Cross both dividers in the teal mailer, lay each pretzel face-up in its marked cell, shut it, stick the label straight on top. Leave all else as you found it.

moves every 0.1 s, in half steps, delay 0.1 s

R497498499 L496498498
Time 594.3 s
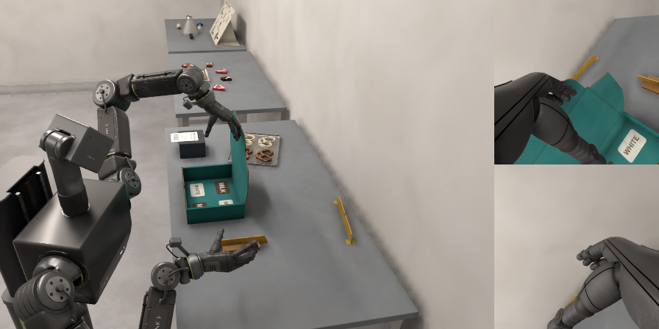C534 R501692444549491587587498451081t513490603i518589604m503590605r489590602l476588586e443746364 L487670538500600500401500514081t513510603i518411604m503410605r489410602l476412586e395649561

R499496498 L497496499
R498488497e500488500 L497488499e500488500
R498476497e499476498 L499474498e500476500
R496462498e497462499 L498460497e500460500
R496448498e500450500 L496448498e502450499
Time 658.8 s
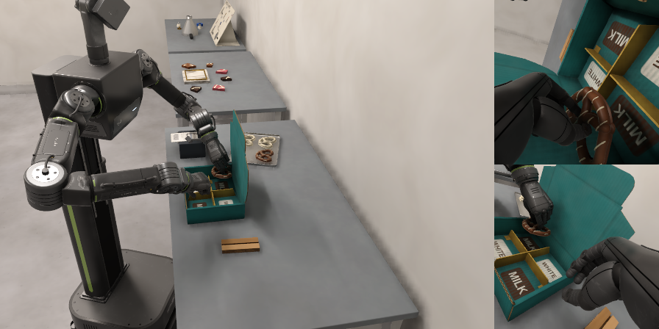C534 R469704508499594533576479562014t513526605i520552605m506552605r492534556l482533550e385659451 L485724571541591509479500598005t513474605i513449605m505463556r492465550l482466546e443702658

hold
hold
L501528502503504501500
L501556502504506500500
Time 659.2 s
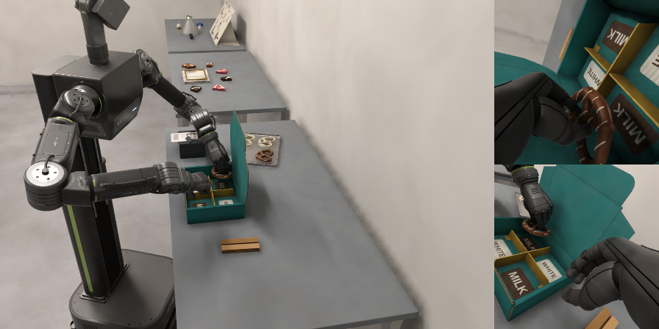C534 R469704508499594533576479562014t513526605i520552605m506552605r492534556l482533550e385659451 L485724571541591509479500598005t513474605i513449605m505463557r492465551l482466546e442702659

L499576503507506500500
L499578503504506500500
L497570502
L498560501
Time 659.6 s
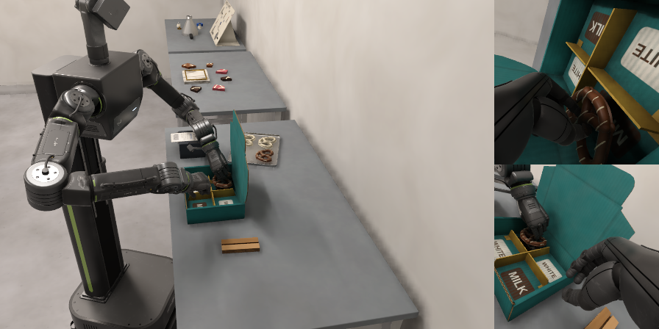C534 R469704508499594533576479562014t513526605i520552605m506552605r492534556l482533550e385659451 L486736571541590510482497598005t513474605i513449605m505463557r492465551l482466546e440703659

L498540501
hold
hold
Lt499496499i501506499l500501500
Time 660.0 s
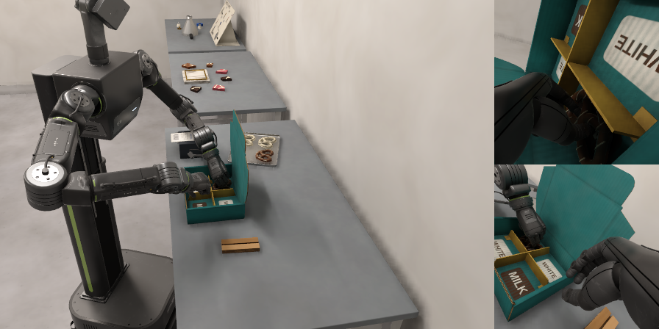C534 R469704508499594533576479562014t513526605i520552605m506552605r492534556l482533550e385659451 L486742571541590510483497598005t513474605i513449605m505463557r492465551l482466546e438705659

hold
hold
hold
hold
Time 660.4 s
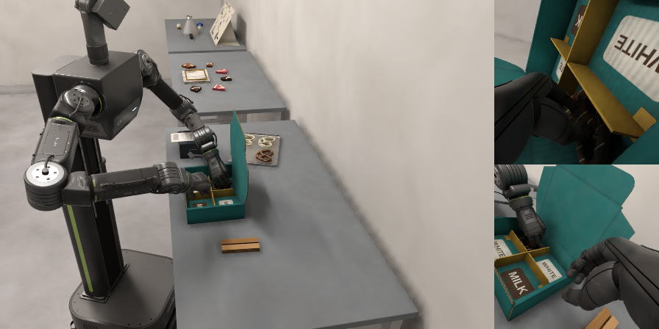C534 R469704508499594533576479562014t513526605i520552605m506552605r492534556l482533550e385659451 L486742571542590510483497598005t513474605i513450606m505463557r492465551l482467546e438705659

L497498502
hold
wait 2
Lt500496499i500503499
Lt500499500i500501500
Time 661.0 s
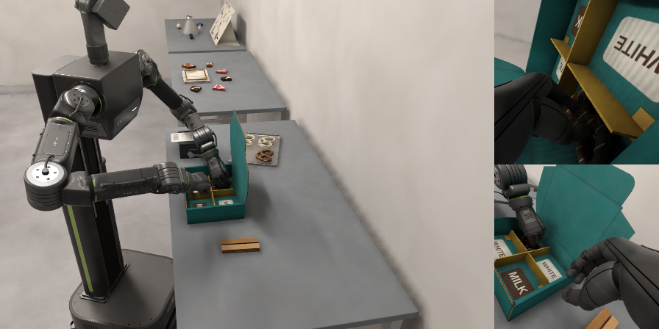C534 R469704508499594533576479562014t513526605i520552605m506552605r492534556l482533550e385659451 L485742571542590510483497598005t512474605i513450606m505463557r492465551l482467546e438705659

L499498503t500501500i500499500
Li500499500
Lt500502500i500498500
L498498501t500503500i500497500
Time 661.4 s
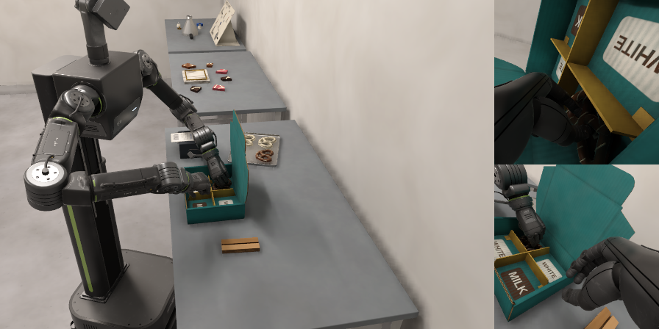C534 R469704508499594533576479562014t513526605i520552605m506552605r492534556l482533550e385659451 L485742571542590510483497598007t512475605i513449606m505463557r492465551l482467546e438705659

Lt500506500i499493500m500500501r500500501l500500501
Lt500504500m500501503r500500502
Lt500502500l500500502
Lm500501503l500500502
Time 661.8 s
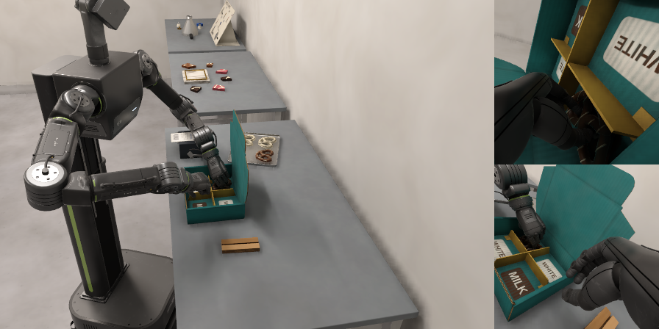C534 R469704508499594533576479562014t513526605i520552605m506552605r492534556l482533550e385659451 L485742571542590510483497598015t512480605i512443606m505464559r492465552l482467547e438705659

Lt500499500m500500502r500500502
Lm500500502l500500501
Ll500500501
Li500500499m500499501r500501501l500500501
hold
Lr500501501l501501501
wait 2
L497492502
L493460504499502503500
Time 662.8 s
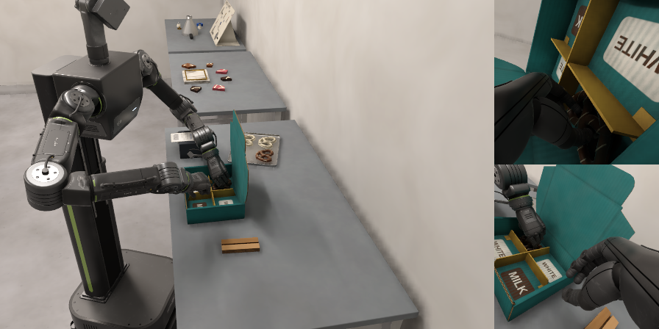C534 R469704508499594533576479562014t513526605i520552605m506552605r492534556l482533550e385659451 L485742571542590510483497598015t512479605i512442605m506463562r492466555l482468550e438705659

L485424511497504506500
L467398524492510514500
L449390539486516520500
L440396563483522526500
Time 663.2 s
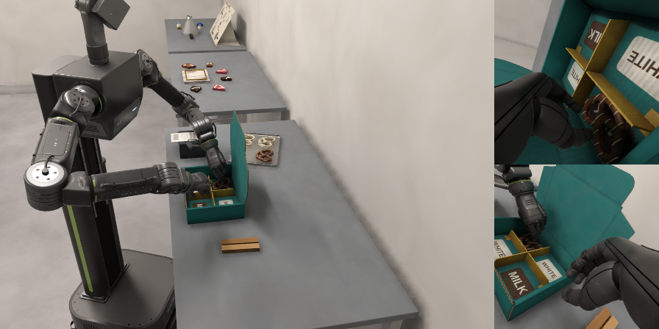C534 R469705508499594533576479562014t513526605i520552605m506552605r492534556l482533550e385659451 L482731573538592507486498599015t512479605i512442605m506463562r492466555l483468550e440702661

L438408585483524531500
L451432610483526531500
L465456627486524527500
L486484638489520520500
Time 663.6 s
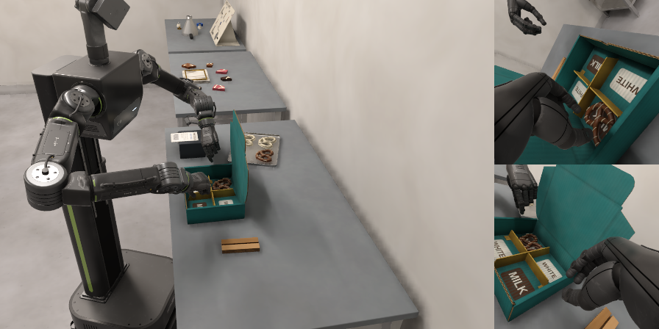C534 R469704508499594533576479562014t513526605i520552605m506552605r492534556l482533550e385659451 L473717586523597494499506600015t512479605i512442605m506463562r492466555l483468550e439690677

L505502643492516514500
L523516642494510506500
L537524638497508499500
L546530633500504493500
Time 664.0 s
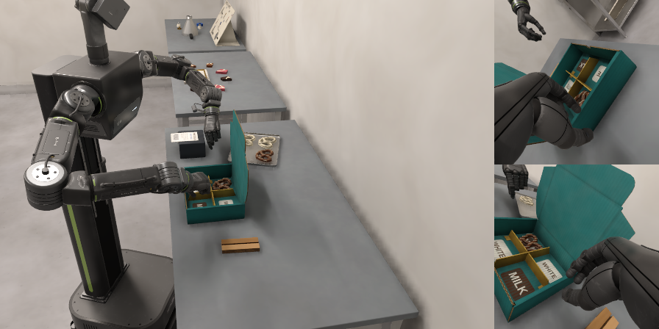C534 R469704509499594533576479562014t513526605i520552605m506552605r492534556l482533550e385659451 L473717608516598487508512599015t512479605i512442605m506463562r492466555l483468550e430670695

L552532629506502490500
L558534626506500487500
L564532625506500483500
L569528622507500480500
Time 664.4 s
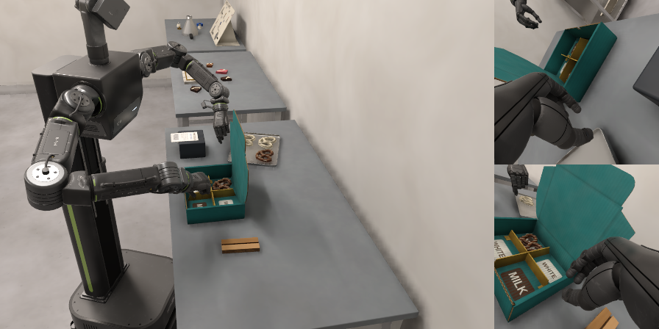C534 R469704509499594533576479562014t513526605i520552605m506552605r492534556l482533550e385659451 L482723629520597489509510599015t512479605i512442605m506463562r492466555l483468550e425657700

L574524619508498479500
L578520614508498479500
L582518612508498479500
L584514608507498477500
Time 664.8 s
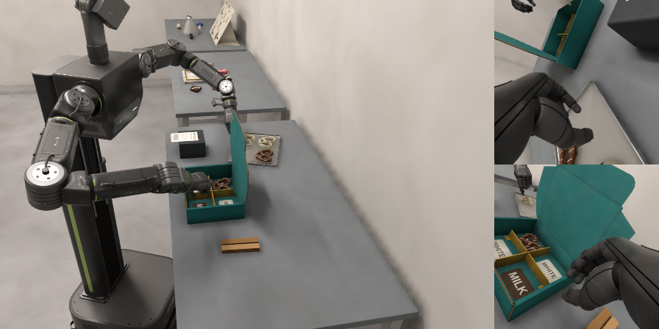C534 R469704509499594533576479562014t513526605i520552605m506552605r492534556l482533550e385659451 L495727648531595492509505599015t512479605i512442605m506463562r492466555l483468550e424655701

L583510602507496477500
L559506572
L532502539
L510500513
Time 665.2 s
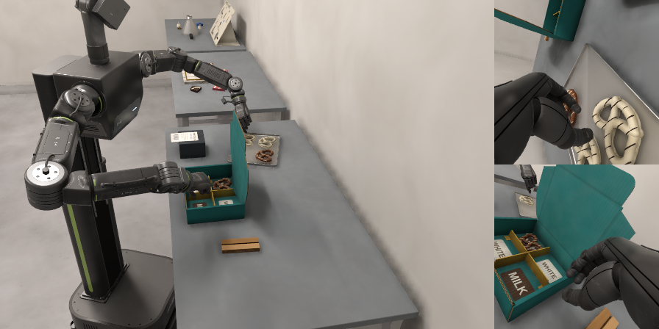C534 R469704509499594533576479562014t513526605i520552605m506552605r492534556l482533550e385659451 L508729663541591495508501600015t512479605i512442605m506463562r492466555l483468550e426662699

hold
hold
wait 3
L498498497
hold
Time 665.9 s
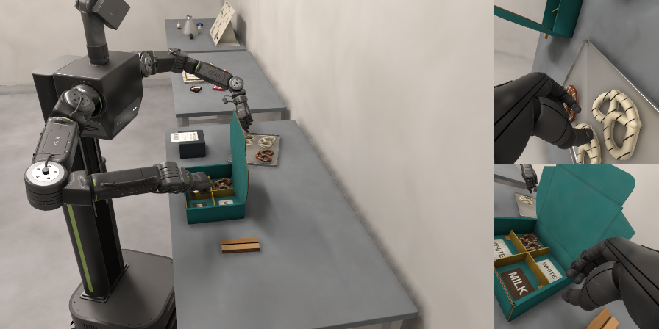C534 R469704509499594533576479562014t513526605i520552605m506552605r492534556l482533550e385659451 L509729664542591496508501600015t512479605i512442605m506463562r492466555l483468550e426663699

hold
hold
hold
L497530499
L496562498
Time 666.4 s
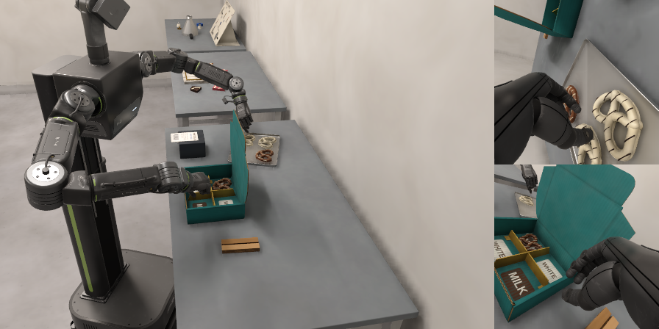C534 R469704509499594533576479562014t513526605i520552605m506552605r492534556l482533550e385659451 L509729664542591496508500600015t512479605i512442605m506463562r492466555l483468550e426663699

L496580498
L498574497
L497548499
L497524499
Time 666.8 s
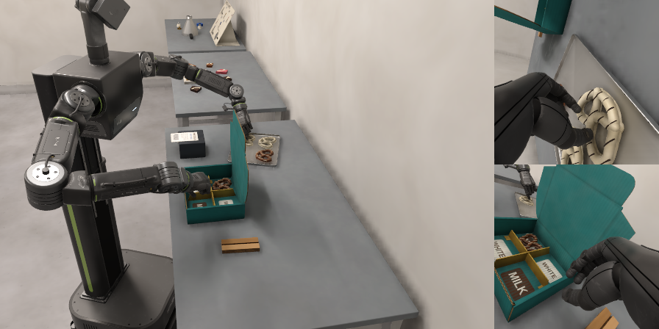C534 R469704509499594533576479562014t513526605i520552605m506552605r492534556l482533550e385659451 L509739664542591496508501600015t512479605i512442605m506463562r492466555l483468550e427671696

hold
hold
hold
hold
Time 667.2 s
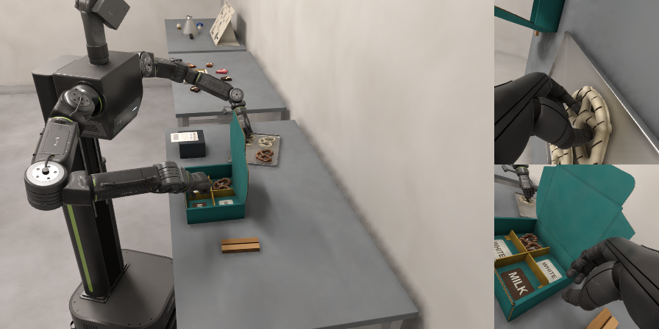C534 R469704509499594533576479562014t513526605i520552605m506552605r492534556l482533550e385659451 L508742664542591496508500600014t512479605i512442605m506463562r492466555l483468550e427673695

Lt501494499i500504500
Lt501494500
Li500504500
Lt501496500i501504500
Lt501495500i501504500
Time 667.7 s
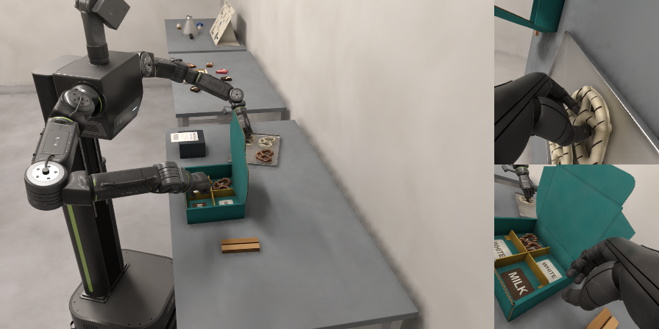C534 R469704509499594533576479562014t513526605i520552605m506552605r492534556l482533550e385659451 L509742664542591496508500600008t512475605i513445605m506463562r492466555l483468550e427673695

Lt501494499i501504500
Lt501498500i499500500
Lt501495498i500504498
Lt501493498i501507498m500500497r500500498l500500498
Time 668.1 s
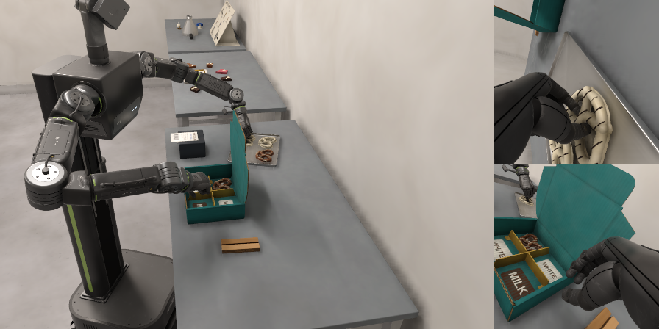C534 R469704509499594533576479562014t513526605i520552605m506552605r492534556l482533550e385659451 L509742664542591496508500600005t512473605i513447606m506463562r492466555l483468550e427673695

Li501508498
L497488499t501495499i501505499r500500497
L497466499i501504499m500500497l500500498
L497446499r500500498l500499498
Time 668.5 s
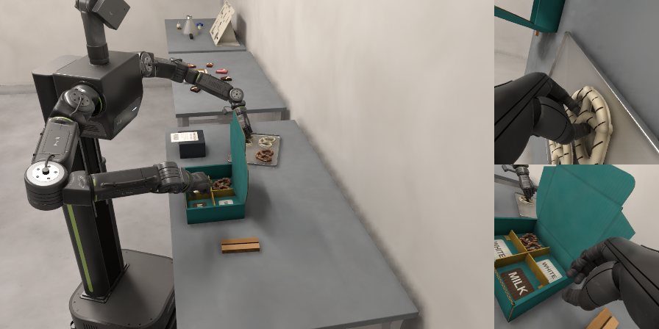C534 R469704509499594533576479562014t513526605i520552605m506552605r492534556l482533550e385659451 L508742664542591496508500600004t512472605i513448605m506463559r492466553l482468548e427673695

L497434499r499499498
L497440499i500504499
hold
hold
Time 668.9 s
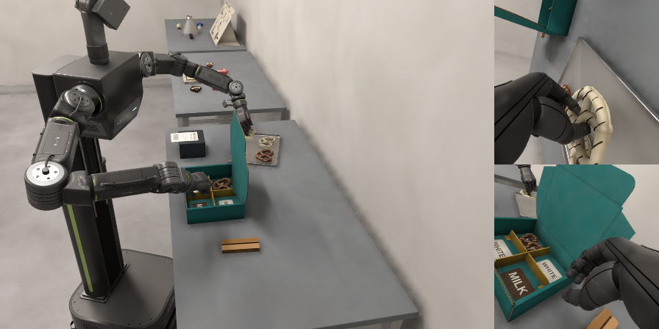C534 R469704509499594533576479562014t513526605i520552605m506552605r492534556l482533550e385659451 L508732664542591496508500600004t512472605i513448605m506463557r491465551l482467546e426667698

L498494501
hold
hold
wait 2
L471484466495504507500
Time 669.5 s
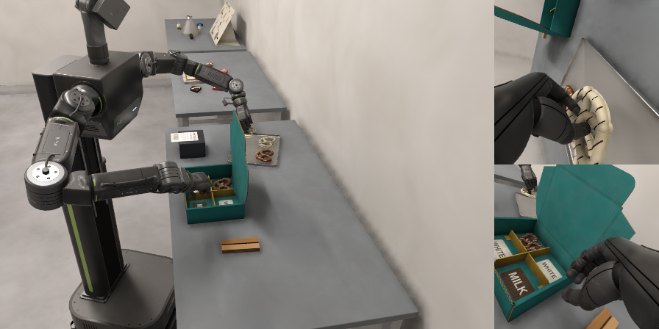C534 R469704509499594533576479562014t513526605i520552605m506552605r492534556l482533550e385659451 L508731664542591496508500600004t512472605i513448605m506463557r491465551l482467546e426665698

L445470435491508517500
L424458406489512525500
L416456396488512528500
L415456390488512528500
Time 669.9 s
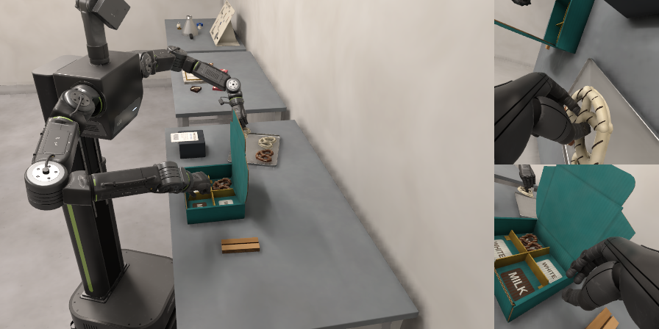C534 R469704509499594533576479562014t513526605i520552605m506552605r492534556l482533550e385659451 L501727654534594491512505599004t512472605i513448605m506463557r491465551l482467546e425661700

L416458389486510527500t500495498i501506498
L421460384486510524500t500493498i501507498m500500499l500499499e506494499
L424462382486508524500i501508498m500500498r500500499
L428464377489506520500t500492498r500499498l500499498
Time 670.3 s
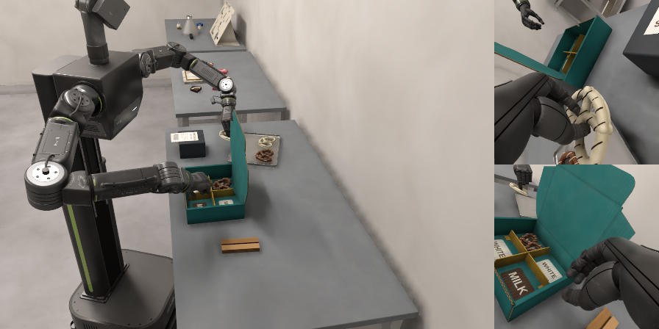C534 R469704509499594533576479562014t513526605i520552605m506552605r492534556l482533550e385659451 L489721638521597484515513598004t512472604i513448605m506463557r491465551l482466546e425657700

L432466375490504518500m500500498
L438470370492502514500
L445472366492498510500t501492498
L454478362496494505500
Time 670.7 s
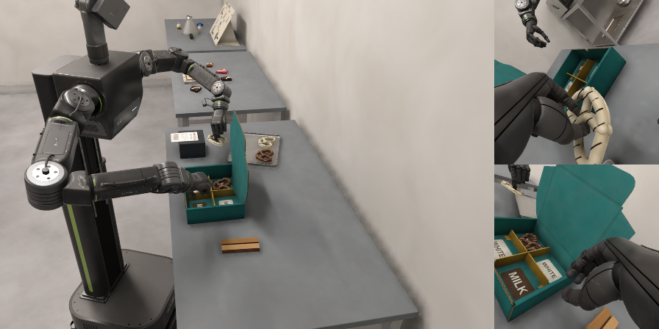C534 R469704509499594533576479562014t513526605i520552605m506552605r492534556l482533550e385659451 L477716615509597479516520597004t512472604i513448605m506463555r491464549l482465544e427662699

L464482359497490499500
L476490356501488495500
L487494355504484491500
L500502354508480486500
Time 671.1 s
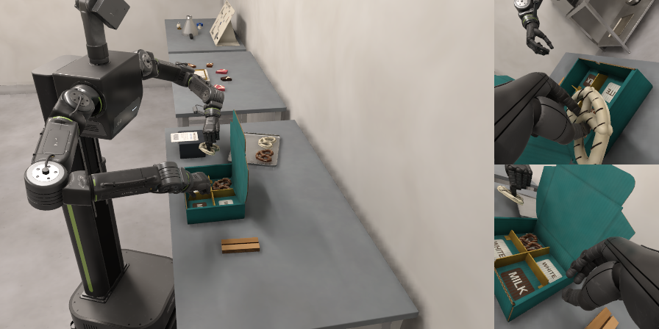C534 R469704509499594533576479562014t513526605i520552605m506552605r492534556l482533550e385659451 L471714593510597479511520597004t512472605i513448605m506463555r491464549l482465544e434676690

L515508355509476481500
L528514358512474477500
L542520362515474475500
L552526367517474474500
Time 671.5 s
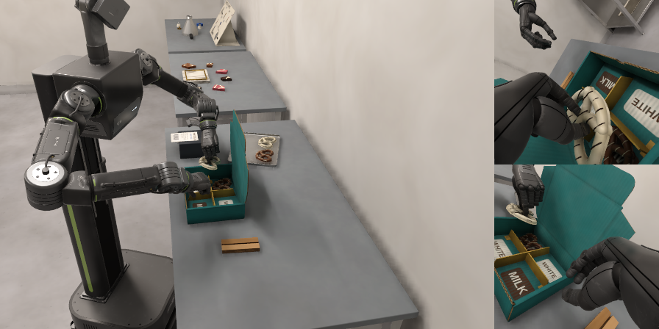C534 R469704509499594533576479562014t513526605i520552605m506552605r492534556l482533550e385659451 L475716570522597487500513599004t512472605i513448605m506463554r491464549l482465544e444692670

L561534371519474473500
L570538378519474473500
L571540391517476474500
L552528423512482481500
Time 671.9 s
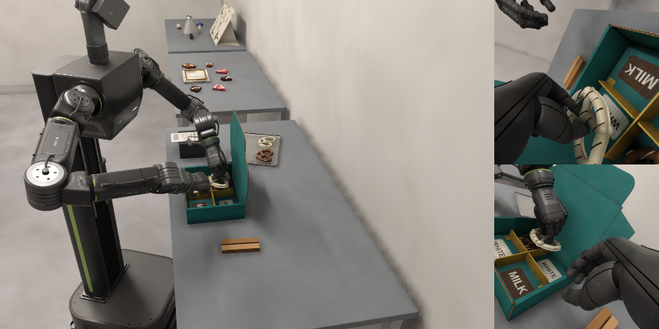C534 R469704508499594533576479562014t513526605i520552605m506552605r492534556l482533550e385659451 L485721549535594501487504599004t512472605i513448605m506463554r491464549l482465544e452699645

L528516461
hold
Lt501494498i501506498
Lt501496499i501504499m500500501
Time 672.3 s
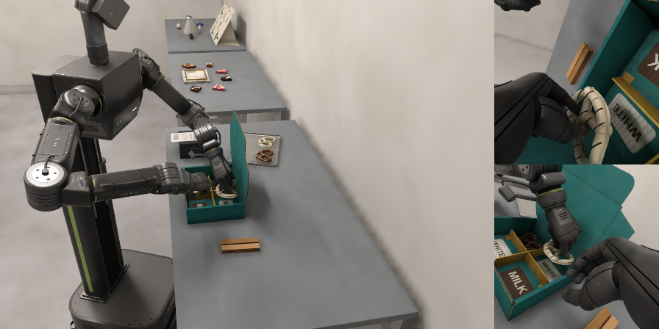C534 R469704508499594533576479562014t513526605i520552605m506552605r492534556l482533550e385658451 L491724542541591507481501598004t512472605i513448605m506463554r491464549l482465544e453700633

Lr500501501l501501501
Lt501495499m500500502
Lr500501502
L500500504
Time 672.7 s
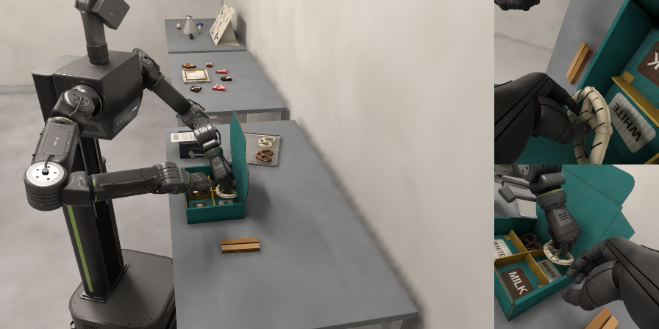C534 R469704508499594533576479562014t513526605i520552605m506552605r492534556l482533550e385659451 L491724542541591507481501598004t512472605i513448605m506463556r491465550l482466545e453700633

hold
L500500504
hold
hold
L499528503
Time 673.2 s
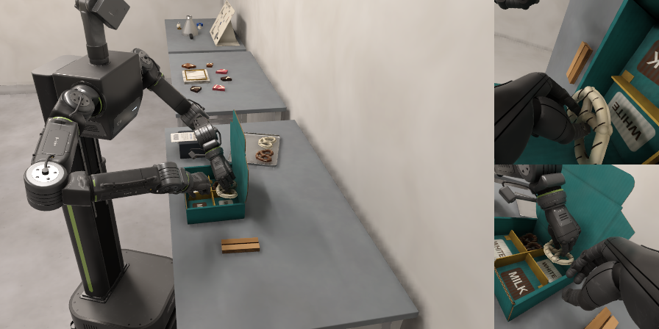C534 R469704508499594533576479562014t513526605i520552605m506552605r492534556l482533550e385659451 L491724542541591507481501598004t512472605i513448605m506463556r491466551l482466545e453700633

L499556503497498499500
L499576503497496499500
L498578504496496500500
L497570502
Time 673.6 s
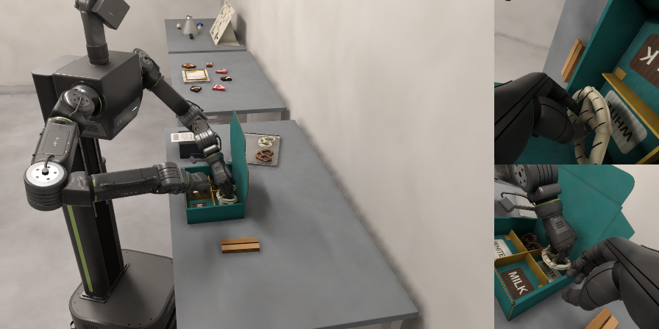C534 R469704508499594533576479562014t513526605i520552605m506552605r492534556l482533550e385659451 L491731542541591507480502598004t512472605i513448605m506463556r491466551l482466545e451702633

L497560502
L497540502
hold
hold
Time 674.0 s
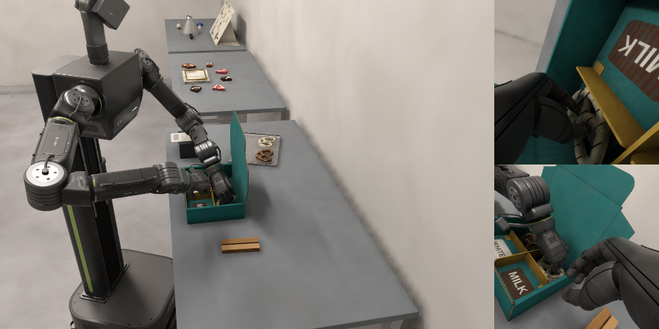C534 R469704508499594533576479562014t513526605i520552605m506552605r492534556l482533550e385659451 L491741542541591506479503598004t512472605i513448605m506463556r491466551l482466545e447705634

hold
hold
hold
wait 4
Lt500498499i500502499
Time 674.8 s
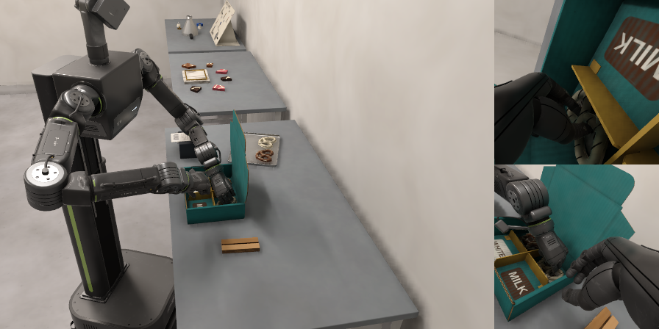C534 R469704508499594533576479562014t513526605i520552605m506552605r492534556l482533550e385659451 L491742542541591506479503598004t512472605i513448605m506463556r491466551l482466545e447705634

L499496503t501500500i500501500
Lt500501500i500499500
Lt500502500i500498500
Lt500502500i500497500
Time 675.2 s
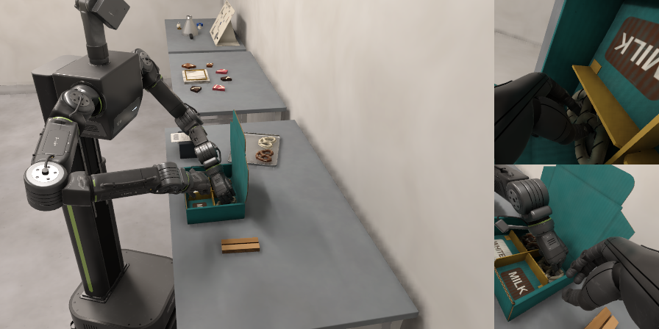C534 R469704508499594533576479562014t513526605i520552605m506552605r492534556l482533550e385659451 L491742543541591506479503598006t512473605i513447606m506463556r491466551l482466545e447705634

Lt500503500i500497500
Lt500506500i500496500m500500502r500500502l500500501
Lt500505500r500501502l500500502
Li499498500m499500504r500501503l500500503
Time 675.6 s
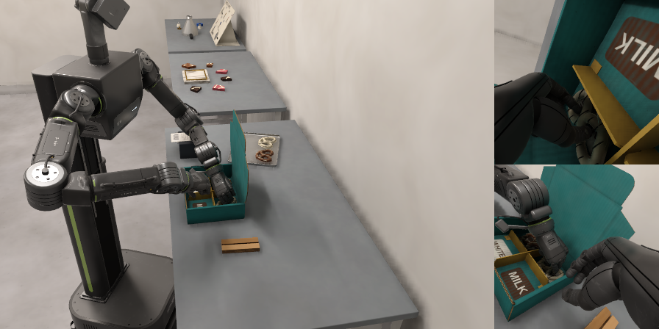C534 R469704508499594533576479562014t513526605i520552605m506552605r492534556l482533550e385659451 L491742543541591506479503598012t512478605i513443605m506463557r492466551l482466546e447705634

Lm499501504
Lm500500502r500500502
Lm500500502l500500501
L494478506r500500501l500500501
L489444513498502501500r500500501
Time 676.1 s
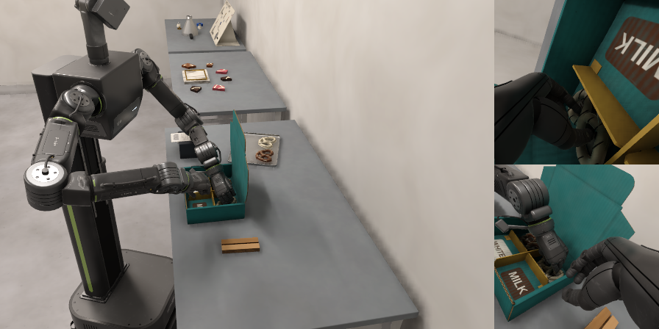C534 R469704508499594533576479562014t513526605i520552605m506552605r492534556l482533550e385659451 L491742543541591506479503598015t512480605i513442605m505463561r492467554l482466548e447705634

L478416534497506502500
L463404559494512506500
L448406581493516509500
L441410597492520510500
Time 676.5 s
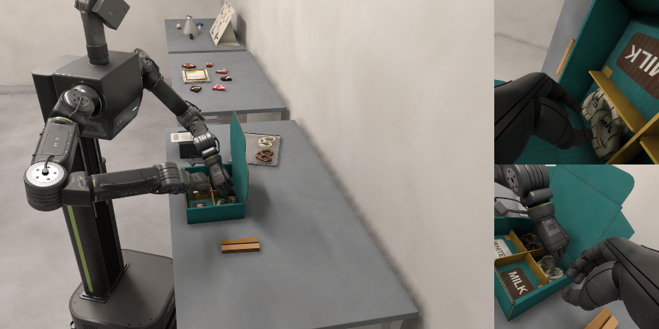C534 R469705508499594533576479562014t513526605i520552605m506552605r492534556l482533550e385659451 L488732546540592503482504598015t512480605i513442605m505463562r492467555l482466549e449703639

L440416607490520511500
L442422615491522512500
L446430622491522512500
L452440628491522512500
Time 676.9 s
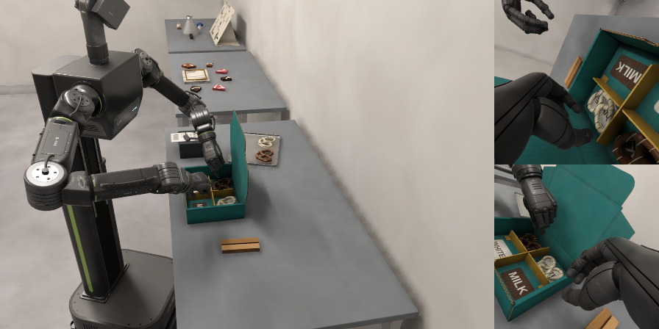C534 R469704508499594533576479562014t513526605i520552605m506552605r492534556l482533550e385659451 L479718562535593494492509599015t512480605i513442605m505463562r492467555l482466549e448698658

L460452634491522512500
L471464640493522511500
L484478644494520510500
L499490644496518509500
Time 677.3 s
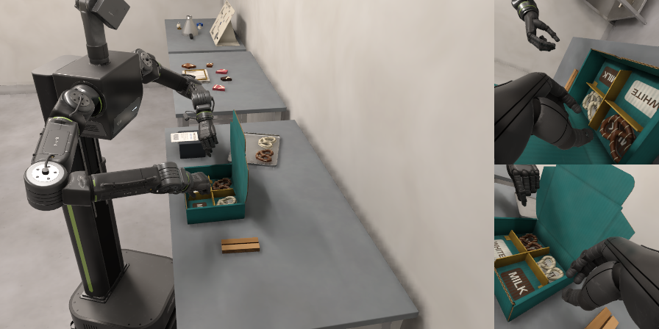C534 R469704509499594533576479562014t513526605i520552605m506552605r492534556l482533550e385659451 L472709582528595486504514599015t512480605i513442605m505463562r492467555l482466549e441683681

L520504641497514506500
L539518637499510503500
L560528627502506499500
L577538615506502494500
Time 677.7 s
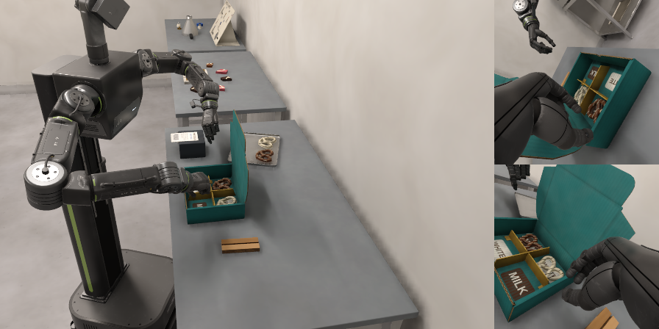C534 R469704509499594533576479562014t513526605i520552605m506552605r492534556l482533550e385659451 L473709605523596481513516598015t512480605i513442605m505463562r492467555l482466549e430662698

L591544600508498490500
L601548585509496488500
L612548569510494485500
L619548553510492485500
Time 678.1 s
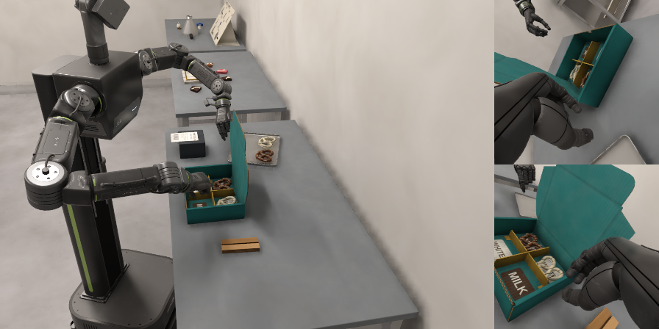C534 R469704509499594533576479562014t513526605i520552605m506552605r492534556l482533550e385659451 L487716622526595484514513598015t512480605i513442605m505463562r492467555l482466549e428659699

L624546538511490484500
L631542525511490484500
L635538516511490484500
L637534508511490484500e576556423
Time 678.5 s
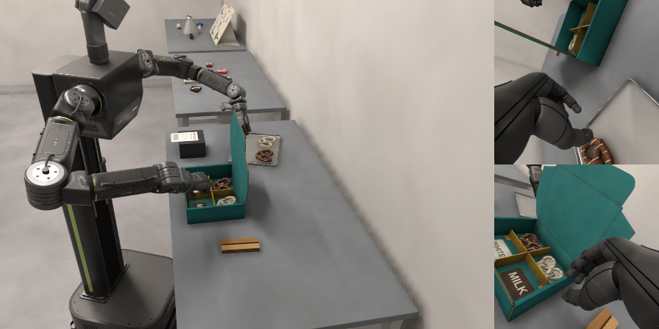C534 R469704509499594533576479562014t513526605i520552605m506552605r492534556l482533550e385659451 L508724630534593490510507599015t512480605i513442605m505463562r492467555l482466549e434670693

L614526501511490487500
L572514497
hold
hold
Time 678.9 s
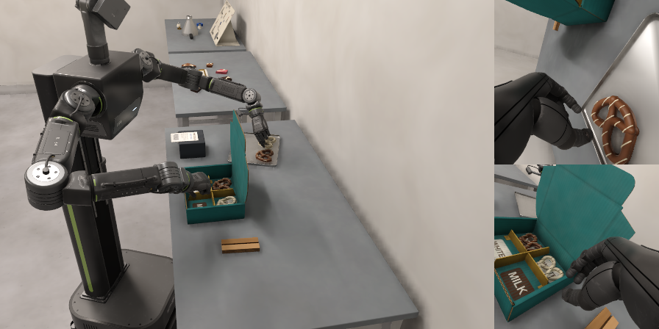C534 R469705509499594533576479562014t513526605i520552605m506552605r492534556l482533550e385659451 L527728631541591496506502600015t512480605i513442605m505463562r492467555l482466549e445678682

hold
hold
hold
hold
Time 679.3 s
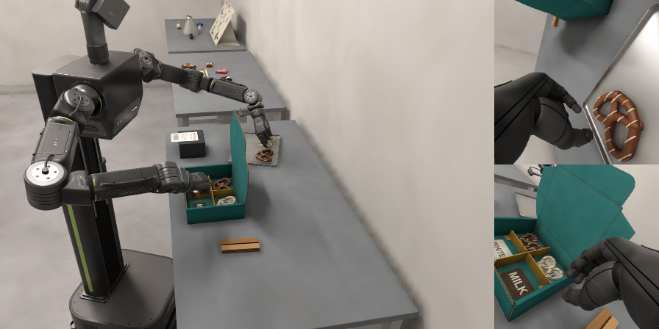C534 R469704509499594533576479562014t513526605i520552605m506552605r492534556l482533550e385659451 L528728631542591498505500600015t512480605i513442605m505463562r492467555l482466549e445678681

hold
L499498498
hold
hold
L498500501
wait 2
L497532499
